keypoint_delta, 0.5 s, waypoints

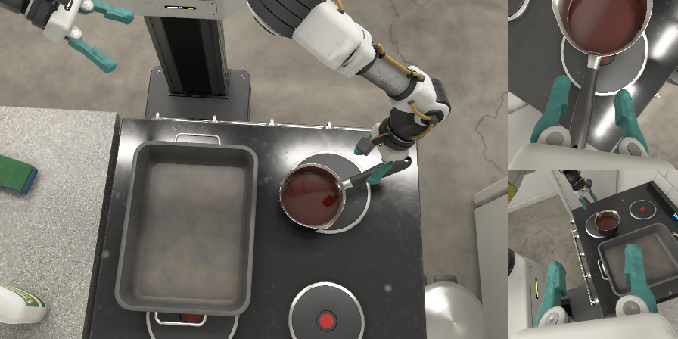R -200 613 388, 80 56 -21, -21 -6 -98, 72. L 233 913 295, -34 90 -28, -27 20 94, 54. Camera 1956, 0 96 30, 100 0 0

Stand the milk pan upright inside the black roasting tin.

R500500500500500500500500500 L497570484
